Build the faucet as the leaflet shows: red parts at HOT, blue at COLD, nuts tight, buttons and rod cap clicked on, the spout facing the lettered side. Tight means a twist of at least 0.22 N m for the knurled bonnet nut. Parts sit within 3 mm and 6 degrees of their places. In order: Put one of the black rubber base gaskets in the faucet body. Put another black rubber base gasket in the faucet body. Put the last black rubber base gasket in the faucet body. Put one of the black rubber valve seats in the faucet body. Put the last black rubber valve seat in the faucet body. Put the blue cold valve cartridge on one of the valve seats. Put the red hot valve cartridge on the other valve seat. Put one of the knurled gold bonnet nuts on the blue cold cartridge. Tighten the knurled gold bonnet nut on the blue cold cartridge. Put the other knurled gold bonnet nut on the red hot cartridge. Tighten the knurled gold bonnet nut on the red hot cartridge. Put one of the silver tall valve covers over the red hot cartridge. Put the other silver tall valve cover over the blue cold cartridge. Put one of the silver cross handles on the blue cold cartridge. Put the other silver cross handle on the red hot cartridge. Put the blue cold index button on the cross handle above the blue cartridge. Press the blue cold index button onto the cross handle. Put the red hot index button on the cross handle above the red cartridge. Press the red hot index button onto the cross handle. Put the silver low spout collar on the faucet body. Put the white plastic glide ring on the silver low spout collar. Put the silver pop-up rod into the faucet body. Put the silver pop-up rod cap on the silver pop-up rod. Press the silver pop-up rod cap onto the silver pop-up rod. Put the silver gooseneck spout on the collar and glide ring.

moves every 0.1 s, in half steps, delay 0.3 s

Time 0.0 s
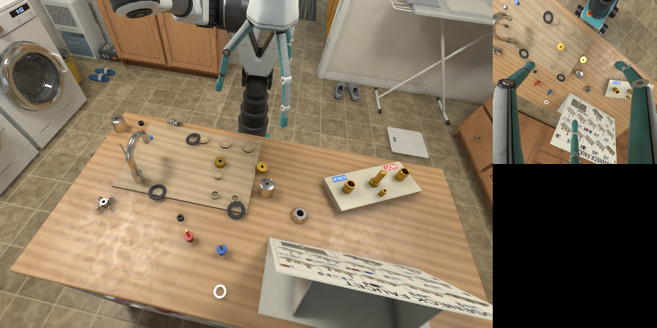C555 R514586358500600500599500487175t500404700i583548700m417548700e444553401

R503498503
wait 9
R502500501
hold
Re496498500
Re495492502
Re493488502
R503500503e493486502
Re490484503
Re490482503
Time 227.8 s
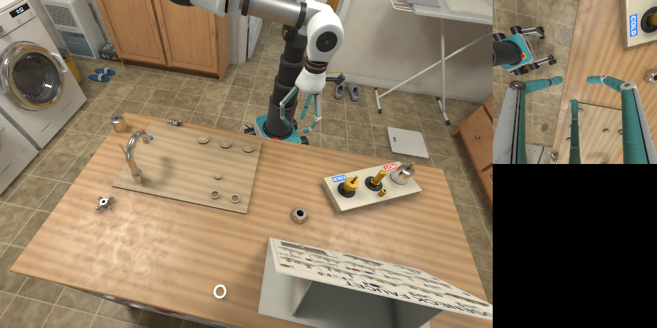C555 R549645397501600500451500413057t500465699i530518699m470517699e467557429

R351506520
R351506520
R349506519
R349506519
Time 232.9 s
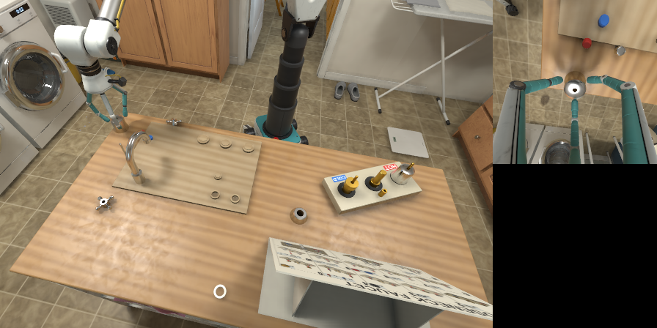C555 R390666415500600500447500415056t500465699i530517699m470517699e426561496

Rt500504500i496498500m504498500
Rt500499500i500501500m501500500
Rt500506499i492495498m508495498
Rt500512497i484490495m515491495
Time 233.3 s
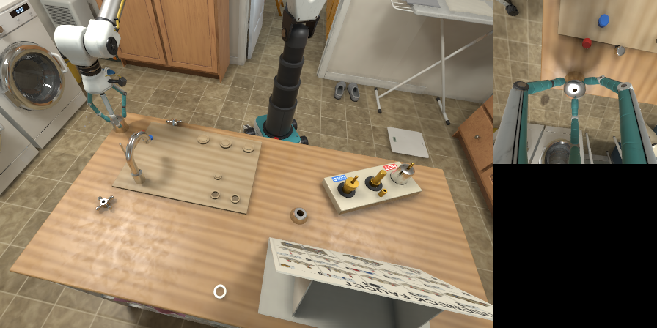C555 R390666415500600500447500415045t500471699i525514700m476514700e426561496

Rt500517495i477487492m522487492
R504494501m521488493
R504492501i479488493
R504486501
R503478503e501508496
R503468503
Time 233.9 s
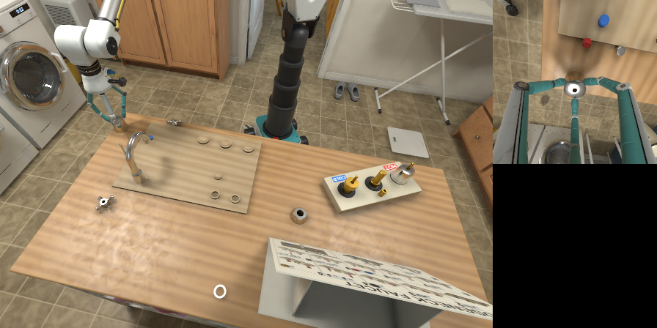C555 R390666415500600500447500415041t500473699i523514699m477513699e426561496

R503456503
R503458503
R504468501
hold
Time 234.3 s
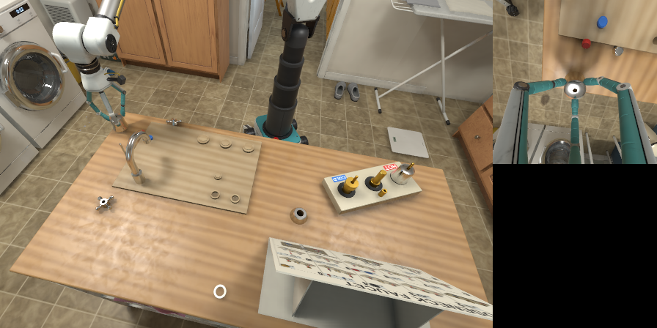C555 R390664415500600500447500415041t500473698i523514699m477513699e426561497

hold
hold
R522486498
R547476490
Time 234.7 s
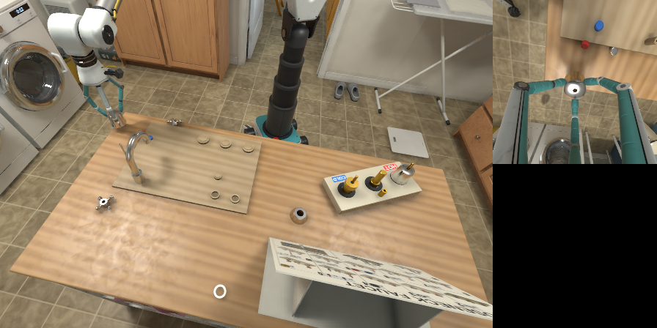C555 R390659415500600500447500415041t500473698i523514699m477514699e426561498

R582472476
R612472466
R632476458
R641478456e504502472
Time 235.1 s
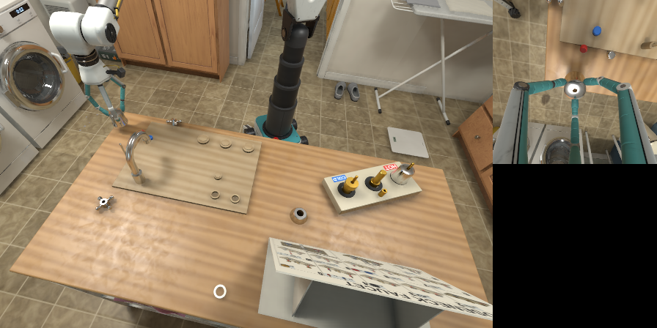C555 R394657414500600500447500415041t500473698i523514699m477514699e425561499

R643480456e505504465
R644480455
R644478455
R644478455
